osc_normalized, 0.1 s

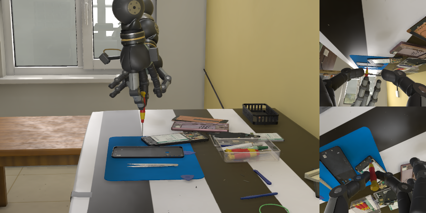R 330 94 802, 14 5 -99, 30 95 9, 6, tips 0 -12 144, 23 78 145, 0 11 146, -23 78 145. L 348 271 788, 0 -71 -70, 100 0 0, 29, tips 0 24 129, 23 -102 129, 0 -23 131, -23 -103 129. Base. Camera 322 -1054 1051, 4 97 -22, 100 -4 0

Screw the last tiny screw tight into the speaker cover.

[0.000, 0.007, 0.001, 0.004, 0.020, 0.347, 1.00, 0.000, 0.000, 0.000, 0.000, 0.000, 0.000, 0.000, 0.000, 0.000, 0.000, 0.000, 0.000, 0.001, -0.003, 0.001, 0.000, 0.000, 0.000, 0.54, 0.000, 0.000, 0.000, 0.000, 0.000, 0.000, 0.000, 0.000, 0.000, 0.000, 0.000, 0.000, 0.000, 0.000, 0.000]
